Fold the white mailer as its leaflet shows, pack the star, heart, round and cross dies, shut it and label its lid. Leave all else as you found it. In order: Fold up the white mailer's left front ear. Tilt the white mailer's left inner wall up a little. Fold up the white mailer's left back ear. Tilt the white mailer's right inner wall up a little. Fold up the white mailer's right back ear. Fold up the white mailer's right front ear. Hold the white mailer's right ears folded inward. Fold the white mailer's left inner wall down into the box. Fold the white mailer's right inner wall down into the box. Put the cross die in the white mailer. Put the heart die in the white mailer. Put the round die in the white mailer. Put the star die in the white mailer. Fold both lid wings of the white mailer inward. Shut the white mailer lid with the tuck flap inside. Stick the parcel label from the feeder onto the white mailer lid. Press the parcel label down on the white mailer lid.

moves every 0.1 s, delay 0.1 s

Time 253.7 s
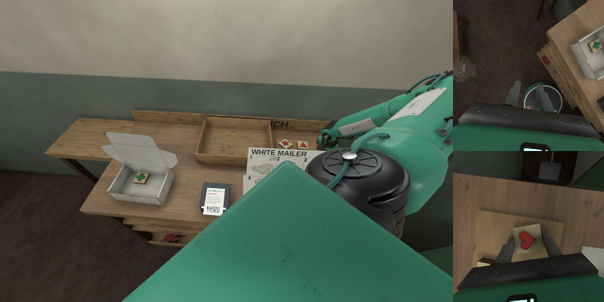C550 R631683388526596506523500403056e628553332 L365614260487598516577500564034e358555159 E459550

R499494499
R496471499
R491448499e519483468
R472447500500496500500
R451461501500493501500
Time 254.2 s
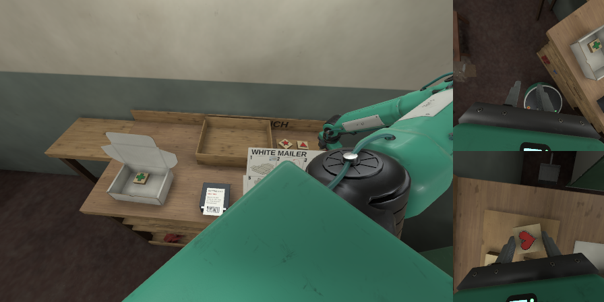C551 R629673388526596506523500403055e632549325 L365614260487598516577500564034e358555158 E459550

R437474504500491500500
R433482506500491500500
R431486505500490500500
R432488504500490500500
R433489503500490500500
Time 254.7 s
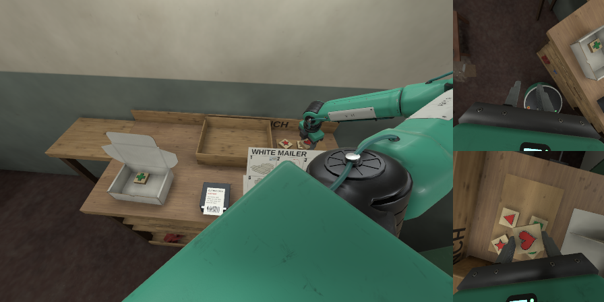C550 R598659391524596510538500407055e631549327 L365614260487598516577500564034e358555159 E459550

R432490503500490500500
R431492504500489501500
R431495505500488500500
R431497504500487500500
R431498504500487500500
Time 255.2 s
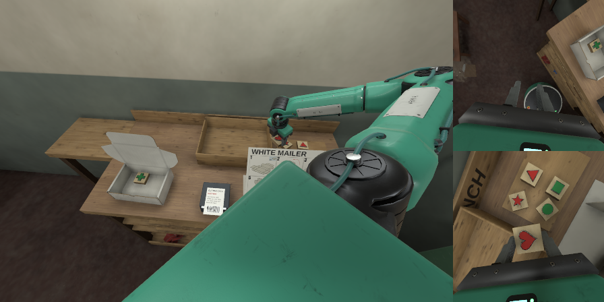C550 R561655393522596515555500417055e620558342 L365614260487598516577500564034e358555159 E459550

R431498502500487501500e461517534
R431499499500486501500
R432499492501486500500
R433501484500486500500
R436501475500486500500
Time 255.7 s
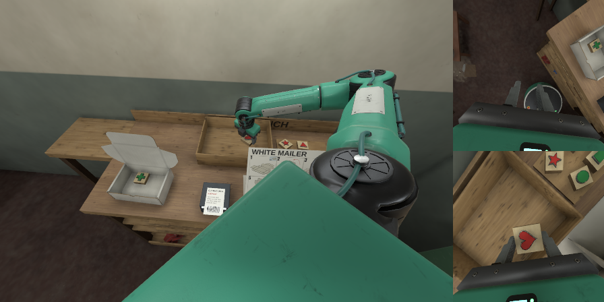C550 R525654393518596520574500433055e599567359 L365614260487598516577500564034e358555159 E459550

R440501467500486500500e455513520
R445501459500486501500e456510517
R450502453500486501500
R455502448500486500500
R458503445500487500500
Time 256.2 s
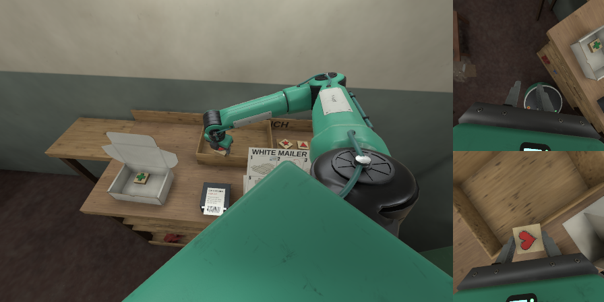C550 R494655375512596524589500454055e577574369 L366614260487598516577500564034e358555158 E459550

R457503446500487500500
R455503448500487500500
R449504457500488500500
R443505468499489501500
R437505485499492501500
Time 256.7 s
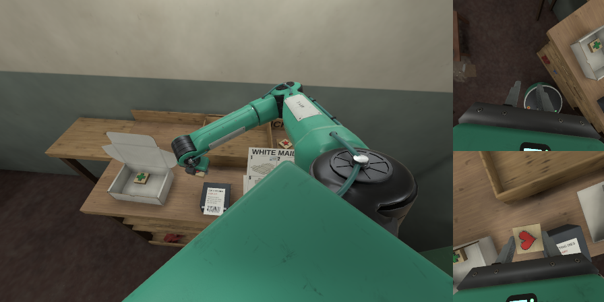C550 R470658348506596526597500477055e549584371 L366614260487598516577500564034e358555159 E459550

R434505501500495501500
R434505512500497500500
R435505517500498501500
R436505520500498501500
R440504519501497501500
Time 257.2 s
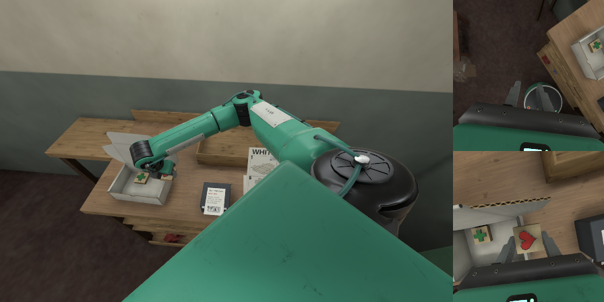C550 R435661348504597525599499486055e519588366 L366614260487598516577500564034e359555159 E459550

R463501513
R488499506
hold
R504499501
hold
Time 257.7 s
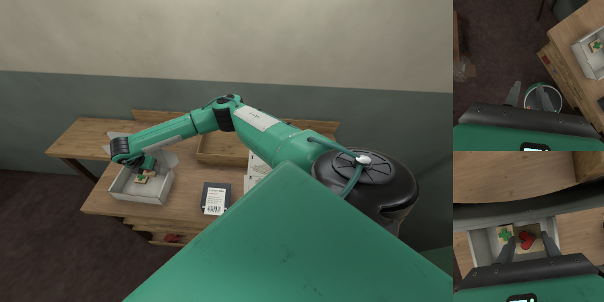C550 R418662353503596526599500488055e506588361 L366614259487598516577500564034e359555159 E459550

hold
R501500500
hold
R503499500
hold
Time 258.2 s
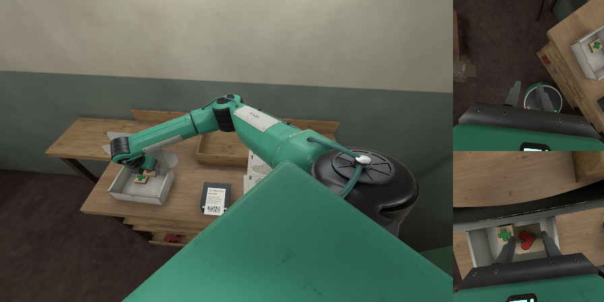C550 R418663353503596526599500488055e506588361 L366614259487598516577500564034e359555159 E459550

hold
hold
R502526501499500500500
R502551502
R503554502
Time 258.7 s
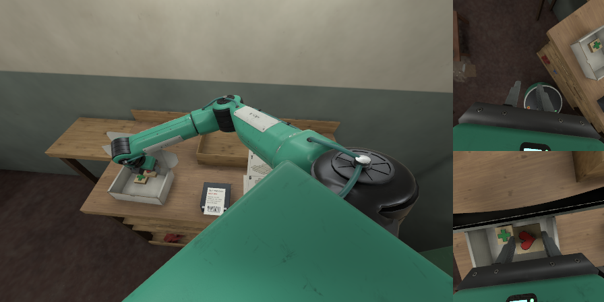C550 R418666353503597526599500488055e505589360 L366614260487598516577500564034e359555159 E459550

R502539502500500500512
R502521501
hold
hold
R501494499
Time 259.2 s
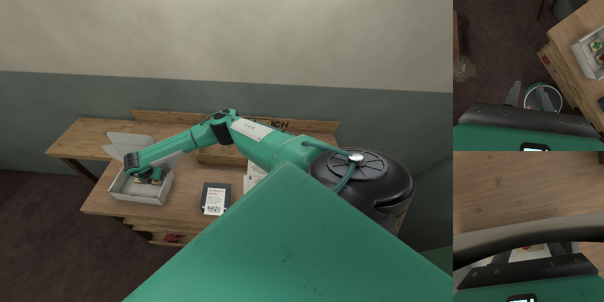C550 R419684354504597525599499488067e504598355 L366614259487598516577500564034e359555158 E459550

R501470498
R503445495500500501505
R516441491500501501500
R534452487500502500500
R552471484500504499500
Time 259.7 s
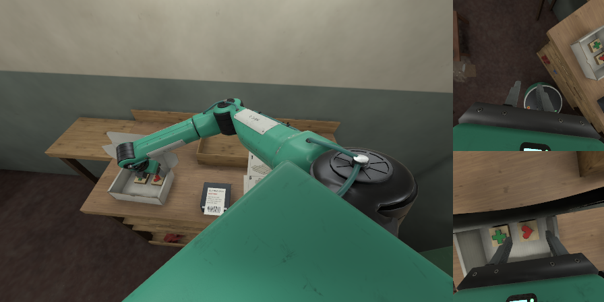C550 R421667352503597525599501488072e508589361 L366614259487598516577500564034e359555159 E459550

R564487483500505499500
R571496483500506499500
R572497486500507500500
R571496497499510500500
R570496510499514499500
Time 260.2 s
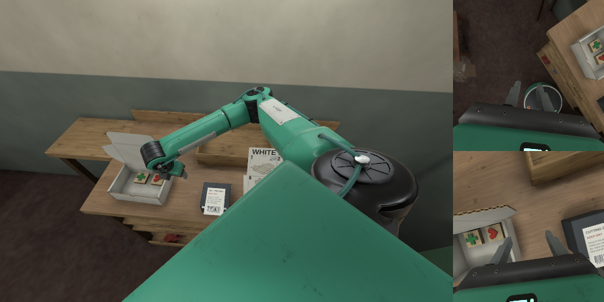C550 R452658344505597526598501479072e532586370 L366614259487598516577500564034e359555158 E459550

R564496527500521499500
R558496540500527499500
R552496549500529500500
R549496551500529500500
R550496550500529499500
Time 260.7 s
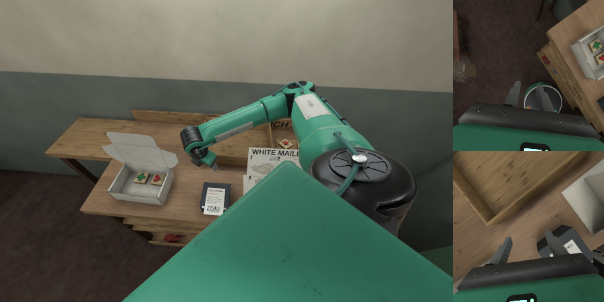C550 R483656360514597521582501443072e564581370 L366614260487598516577500564034e358555158 E459550

R552496547500529500500
R556496542500529500500e540484489
R561496535500529500500
R564495526500528500500
R567496518500526500500
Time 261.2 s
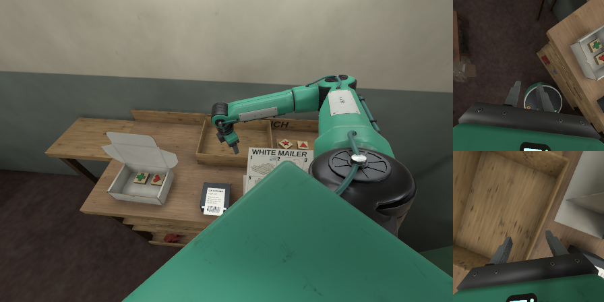C550 R512655384523597510541500409072e588573364 L366614260487598516577500564034e358555158 E459550

R570496510501524500500
R571497502501523499500
R571497497500523499500
R570498495500523500500
R569497495500523500500
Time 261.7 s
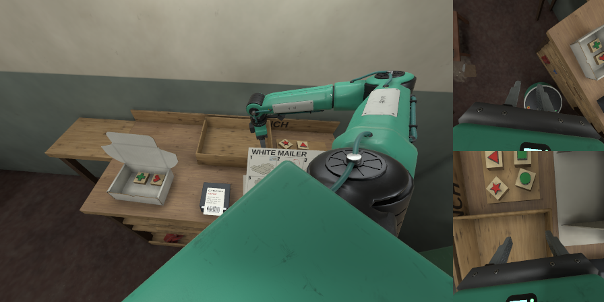C550 R548653389526597499497500400072e611563351 L365614260487598516577500564034e358555159 E459550

R569498495500522500500
R567504494500522500500
R561514494500522500500
R539536497500514500500
R516552499
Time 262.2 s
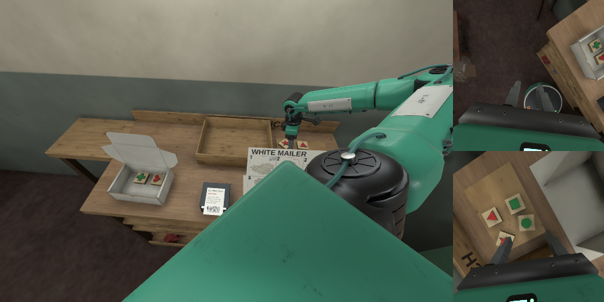C550 R583656387523597489457500410072e625552336 L365614260487598516577500564034e358556159 E459550

R503539500500500499500
R500514500
hold
hold
hold
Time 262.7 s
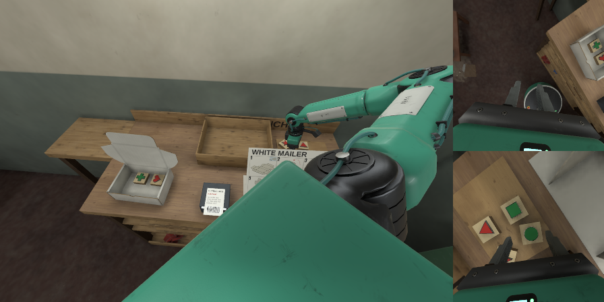C551 R588671387523597487453500412072e622556340 L365614260487598516577500564034e358555158 E459550

hold
R498499500
hold
R499498498
R500498498
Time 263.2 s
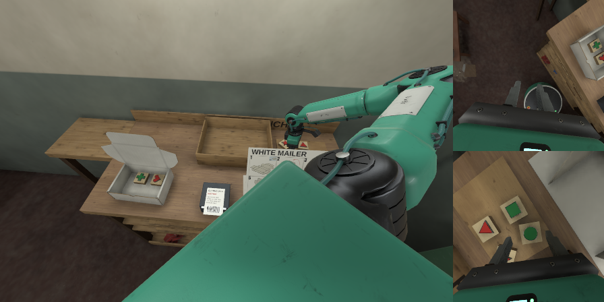C550 R587671387523597488453500412072e622556340 L365614260487598516577500564034e358556159 E459550

hold
hold
R499515497
R499529495
R499530496
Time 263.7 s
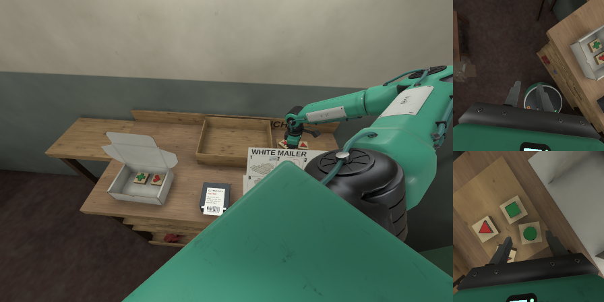C550 R587673387523597488453500412072e621557341 L365614260487598516577500564034e358556159 E459550

R501522498500499500479
R501512499
R500503498501500500500
R500499499501500500493
R500495499
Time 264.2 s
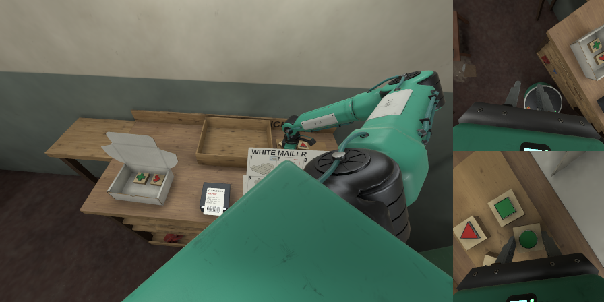C550 R587683386523597488453500412056e618562345 L365614260487598516577500564034e358556159 E459550

R501471500
R501445499
R495432498e522478475
R484436498500497500500e515488481
R463456500499488500500e501502499
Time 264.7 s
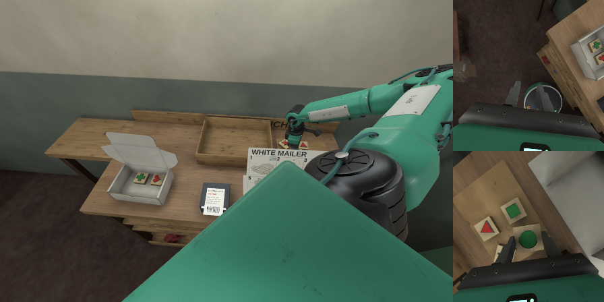C550 R587664386523597489454501411055e624554337 L365614260487598516577500564034e358555159 E459550

R444478503499480500500
R432494505499476500500
R430499505500477500500
R431501503500478500500
R432500502501478500500
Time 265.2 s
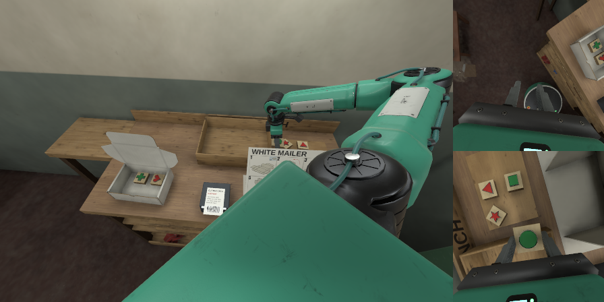C550 R558653387525597496485500401055e617560345 L365614260487598516577500564034e358555159 E459550

R431500499501477500500e456520533
R431501496500476500500
R431501490500476501500
R434502483500476501500
R437502474500473500500
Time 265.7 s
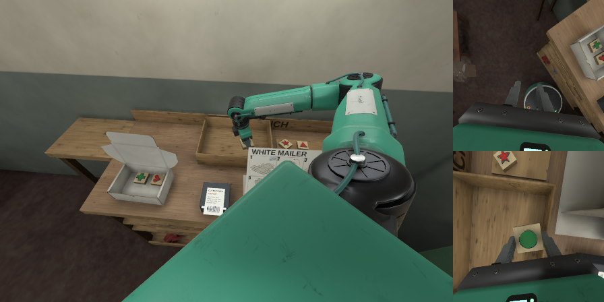C550 R522654386525597507527500404055e595571361 L365614260487598516577500564034e358555159 E459550

R440502466500471500500
R445502459500471501500e455511514
R449503454500471501500
R453503450500472500500
R455504448500472500500
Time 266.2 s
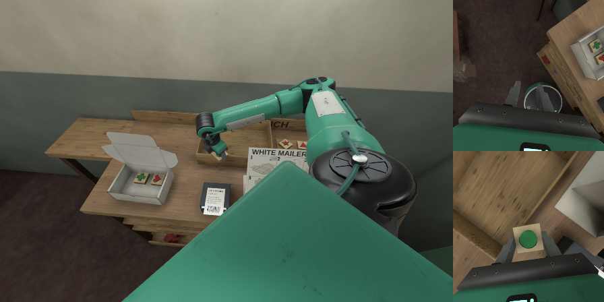C550 R491655368518597519572500430055e571578369 L366614260487598516577500564034e358555158 E459550

R453503450500472500500
R449503454499473500500
R443503463499479500500
R438504473500486500500
R434504484500491501500
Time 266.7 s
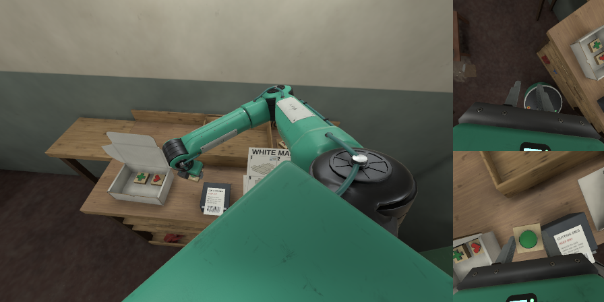C550 R464658344508597524596500471055e542586371 L366614260487598516577500564034e358555159 E459550

R432504493500494501500
R432503499500496501500
R432503500500497501500
R432503501500497501500
R433503502500496501500
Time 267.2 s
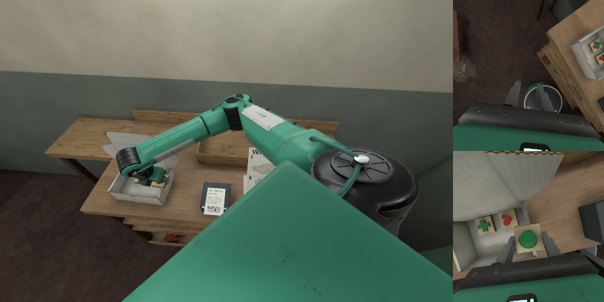C550 R428660339505597525598499482055e510589362 L366614259487598516577500564034e359555159 E459550

R433503502500496501500
R437503502500497501500
R461501501501498502500
R487499502
R502498503500500501500
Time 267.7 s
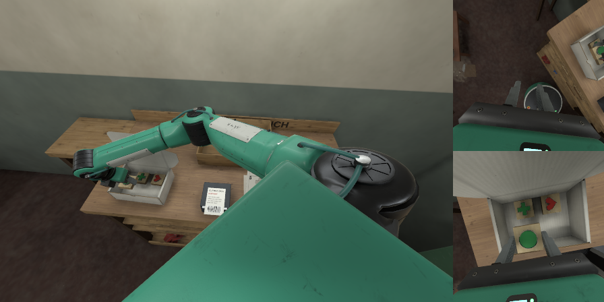C550 R397662338504597525599499489055e484589346 L366614260487598516577500564034e360555159 E459550

hold
R502499501
R501504501
R501526502
R503549504501501500500
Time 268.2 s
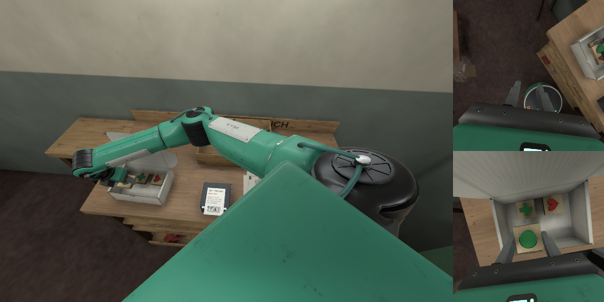C550 R396663339503597525599500489055e484589346 L366614260487598516577500564034e359555159 E459550

R503552504
R502539503500500501512
R502520501
R502506500
hold
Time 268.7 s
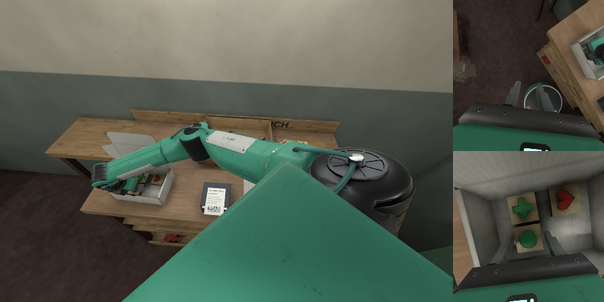C550 R397684341503597525599500488067e482599339 L366614260487598516577500564034e359555159 E459550

R502494500
R501470497
R503446495500500500505
R516441495499500500500
R534452496498501500500
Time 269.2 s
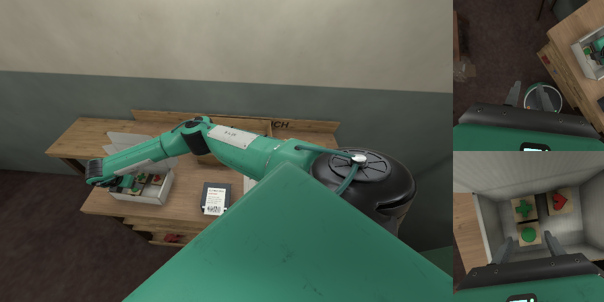C550 R397673340503597526599500488072e484593344 L366614260487598516577500564034e359555159 E459550

R553472499497502500500e544493535
R566488500496502500500
R572497500496502500500
R573497500496502500500
R573498499496502500500
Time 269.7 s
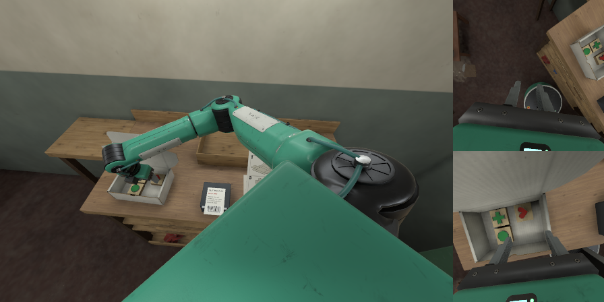C550 R423659339502598521599501486072e508588362 L366614260487598516577500564034e359555159 E459550

R573498500495502500500
R572498505495501500500
R570498513496502500500
R566497525497505500500
R561497535498509499500
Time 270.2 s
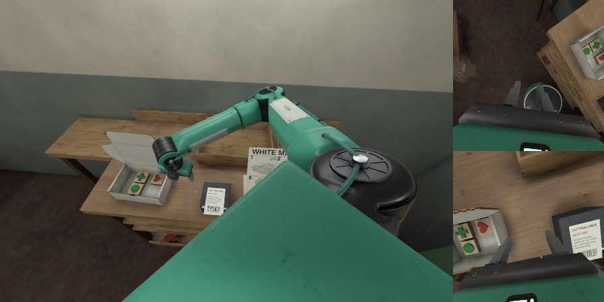C550 R459657342501599514599501483072e543586371 L366614259487598516577500564034e359555158 E459550

R553497545499511499500
R546497552500511500500
R543496556500511500500
R542496556500511499500
R543496555500511499500
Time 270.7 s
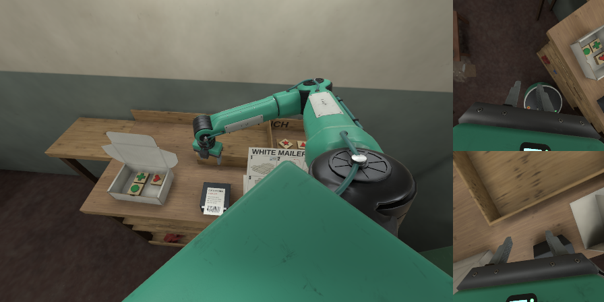C550 R486656366504599511594501465072e574578369 L366614260487598516577500564034e358555159 E459550

R546496552500511500500
R551496547500512500500e533485488
R555496543501512500500e532483487
R558496536501511500500
R562496530500510500500
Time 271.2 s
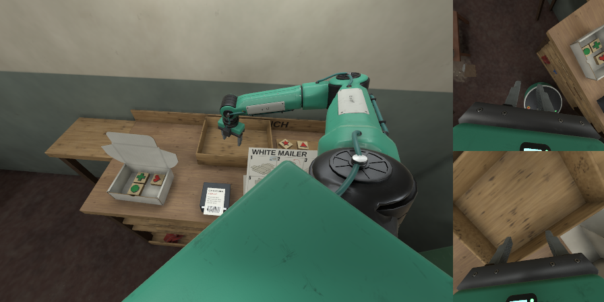C550 R511655393506599510584500446072e593570362 L366614260487598516577500564034e358555158 E459550

R566496523500509500500
R568497517501509500500
R569497512501509500500
R568497509500509500500
R569497507500509499500
